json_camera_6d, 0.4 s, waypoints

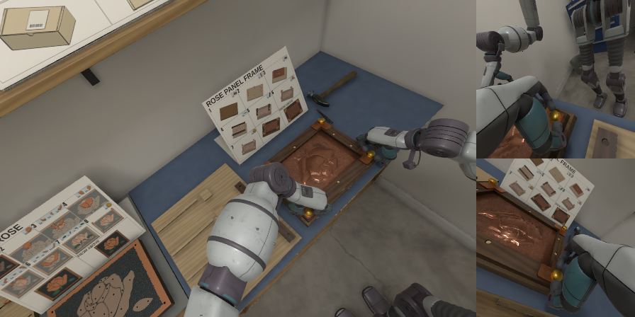R 491 -16 823, 16 47 87, -54 -69 47, 15, tips 23 33 133, 26 81 135, 9 54 84. L 239 180 750, 20 53 83, -98 9 18, 16, tips 26 -32 134, 26 -81 135, 9 -55 79. Base. Camera 1607, -16 -52 -84
{"right": {"position": [0.491, -0.016, 0.823], "rotation": [-0.825, 0.545, -0.149, -0.543, -0.693, 0.474], "gripper": 0.015, "thumb": [0.023, 0.033, 0.133], "index": [0.026, 0.081, 0.135], "middle": [0.009, 0.054, 0.084]}, "left": {"position": [0.239, 0.180, 0.750], "rotation": [-0.023, 0.846, -0.533, -0.980, 0.086, 0.179], "gripper": 0.016, "thumb": [0.026, -0.032, 0.134], "index": [0.026, -0.081, 0.135], "middle": [0.009, -0.055, 0.079]}, "base": [0.000, 0.000, 0.000]}

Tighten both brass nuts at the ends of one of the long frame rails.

{"right": {"position": [0.490, -0.018, 0.822], "rotation": [-0.424, 0.803, -0.418, -0.899, -0.318, 0.302], "gripper": 0.014, "thumb": [0.024, 0.034, 0.133], "index": [0.025, 0.082, 0.135], "middle": [0.009, 0.054, 0.092]}, "left": {"position": [0.237, 0.180, 0.750], "rotation": [0.501, 0.690, -0.523, -0.840, 0.533, -0.100], "gripper": 0.015, "thumb": [0.025, -0.033, 0.134], "index": [0.026, -0.082, 0.135], "middle": [0.009, -0.055, 0.091]}, "base": [0.000, 0.000, 0.000]}
